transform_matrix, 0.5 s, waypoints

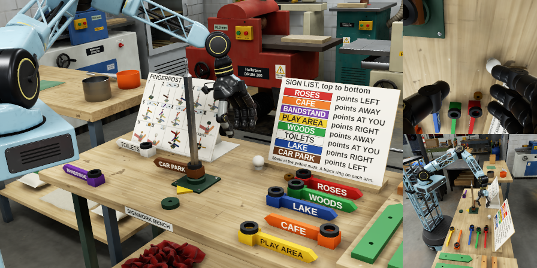R 759 99 173, 8 -19 -98, 93 36 1, 58, tips 0 -42 176, 30 39 178, 0 40 178, -30 40 178. Base. Camera -79 -1100 711, 47 81 -36, 85 -53 -7
matrix: -0.351 0.933 0.085 0.759 0.913 0.361 -0.190 0.099 -0.208 0.011 -0.978 0.173; gripper: 0.058; thumb: 0.000 -0.042 0.176; index: 0.030 0.039 0.178; middle: 0.000 0.040 0.178; ring: -0.030 0.040 0.178
base: 0.000 0.000 0.000

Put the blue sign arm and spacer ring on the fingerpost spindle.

matrix: -0.334 0.942 0.032 0.749 0.939 0.336 -0.076 -0.095 -0.082 0.004 -0.997 0.138
